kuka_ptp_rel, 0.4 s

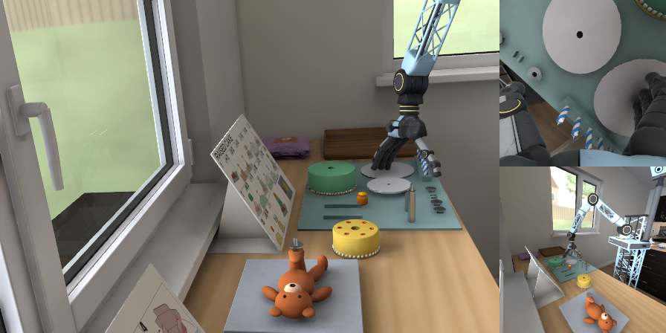R joints 15 49 -5 107 30 34 -18, 653 -146 823, -2 24 -97, 89 -44 -13, 152, tips 0 -113 162, 30 110 165, 0 111 165, -30 110 165. Torso joints 557. Camera 235 1447 1398, 51 -81 -31, -86 -51 -9

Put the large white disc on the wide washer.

PTP_REL {A1 0.74, A2 0.84, A3 0.72, A4 -0.17, A5 0.41, A6 -0.84, A7 -0.77}
GRIP(151.9)
